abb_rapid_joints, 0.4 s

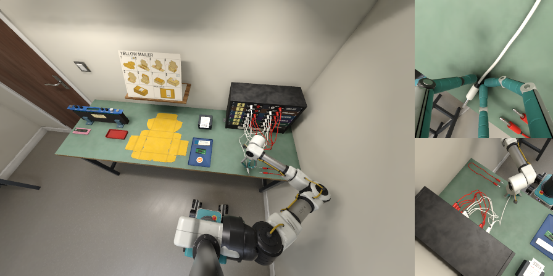R joints 66 54 -76 118 79 -98 137, 471 -247 833, -16 -6 -99, 27 -96 2, 10, tips 0 -21 200, 5 4 200, -6 2 200. Torso joints 351. Base. Camera 74 3 1860, 50 8 -86, 16 -99 0
MoveAbsJ [65.7,53.6,-75.5,117.6,79.1,-98.4,136.8], vmax, fine, tool0;
g_MoveTo 9.6;
Set_thumb [0.0,-20.6,200.0];
Set_index [5.4,4.2,199.8];
Set_middle [-5.6,2.5,200.0];
Set_torso [350.5];
Set_base [0.0,0.0,0.0];

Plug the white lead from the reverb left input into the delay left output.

MoveAbsJ [65.5,53.3,-75.8,117.5,78.9,-98.4,137.0], vmax, fine, tool0;
g_MoveTo 0.0;
Set_thumb [0.0,-11.9,199.9];
Set_index [1.7,0.9,199.4];
Set_middle [-1.8,0.9,199.7];
Set_base [-0.1,0.0,0.0];
